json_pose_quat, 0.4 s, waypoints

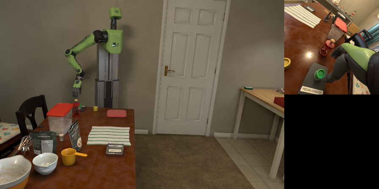R 273 -421 153, -2 1 -100, 82 -57 -2, 77, tips 14 1 124, 21 93 125, 4 93 125, -12 93 121. Base. Camera 2306 -873 773, -84 47 -28, 47 88 6
{"arm": {"position": [0.273, -0.421, 0.153], "rotation": [0.009, -0.886, -0.464, 0.006], "gripper": 0.077, "thumb": [0.014, 0.001, 0.124], "index": [0.021, 0.093, 0.125], "middle": [0.004, 0.093, 0.125], "ring": [-0.012, 0.093, 0.121]}, "base": [0.000, 0.000, 0.000]}

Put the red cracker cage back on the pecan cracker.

{"arm": {"position": [0.332, -0.444, 0.182], "rotation": [-0.008, -0.965, -0.261, -0.001], "thumb": [0.015, 0.001, 0.124]}, "base": [0.000, 0.000, -0.001]}
